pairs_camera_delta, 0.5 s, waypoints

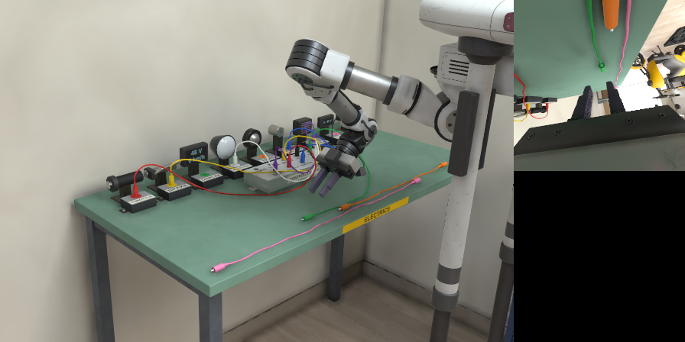R 166 52 1682, -58 77 -26, 68 28 -68, 26. Base. Camera 732, 1 -93 -37

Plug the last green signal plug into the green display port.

position x=-25 y=+65 z=-15 rotation rx=+0.2 ry=-0.7 rz=-0.3 | base forward=+0 left=+0 turn_left=+0.0
